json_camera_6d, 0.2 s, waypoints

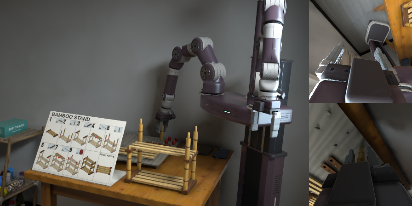R 41 166 2321, -18 92 34, 74 -10 66, 40. L 415 105 1443, -5 98 18, -45 -19 87, 94. Base. Camera 695, 5 -98 -19
{"right": {"position": [0.041, 0.166, 2.321], "rotation": [-0.646, -0.374, 0.666, 0.742, -0.099, 0.663], "gripper": 0.040}, "left": {"position": [0.415, 0.105, 1.443], "rotation": [-0.890, 0.041, -0.453, -0.453, -0.185, 0.872], "gripper": 0.094}, "base": [0.000, 0.000, 0.000]}

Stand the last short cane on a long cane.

{"right": {"position": [0.041, 0.166, 2.321], "rotation": [-0.645, -0.375, 0.666, 0.742, -0.099, 0.663], "gripper": 0.040}, "left": {"position": [0.415, 0.105, 1.443], "rotation": [-0.890, 0.041, -0.453, -0.453, -0.185, 0.872], "gripper": 0.094}, "base": [0.000, 0.000, 0.000]}
